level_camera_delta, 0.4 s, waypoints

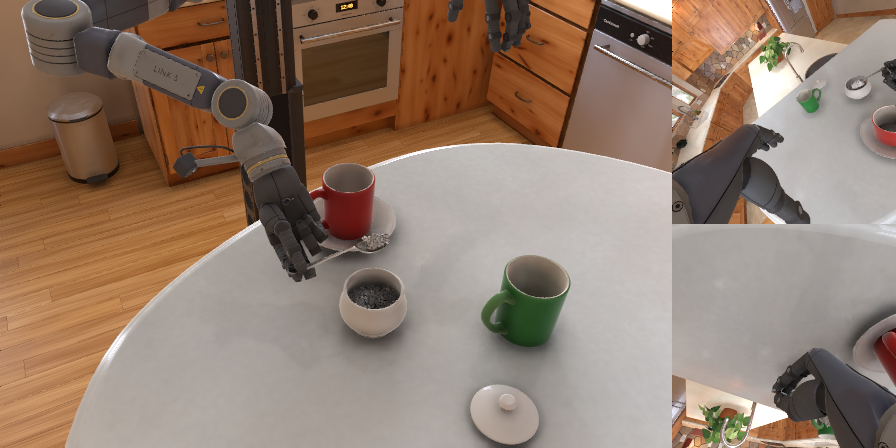R -49 545 561, 38 7 -92, 14 98 13, 0, tips 15 40 124, 24 52 126, 6 54 125, -10 43 56, -22 42 51. L 204 366 883, 0 100 0, -44 0 90, 96, tips 15 12 123, 21 -106 124, 4 -106 125, -13 -107 122, -28 -104 102. Camera 640, -1 64 76, 100 1 0

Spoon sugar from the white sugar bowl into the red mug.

R494472556502477496500t501511496i499494498m500495498r500499500l501500500 L501500500500500500500
